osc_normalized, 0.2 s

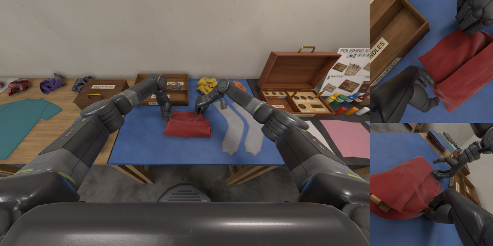R 565 -99 33, 8 0 -100, 1 100 0, 0, tips 17 44 125, 21 57 125, 3 50 127, -12 47 122, -27 48 110. L 510 102 41, -74 0 -68, -67 18 72, 36, tips 15 -21 124, 21 -72 125, 4 -72 125, -12 -72 121, -28 -72 109. Base. Head 0 54. Camera 69 0 623, 57 0 -82, 0 -100 0

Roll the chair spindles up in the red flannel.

[0.000, 0.000, 0.000, 0.000, 0.000, 0.000, 1.00, 0.000, 0.000, 0.000, 0.000, 0.000, 0.000, 0.000, 0.000, 0.000, 0.000, 0.000, 0.000, 0.000, 0.000, 0.000, 0.000, 0.000, 0.000, 0.000, 0.000, 0.000, 0.25, 0.000, 0.000, 0.000, 0.000, 0.000, 0.000, 0.000, 0.000, 0.000, 0.000, 0.000, 0.000, 0.000, 0.000, 0.000, 0.000, 0.000, 0.000, 0.000, 0.000]
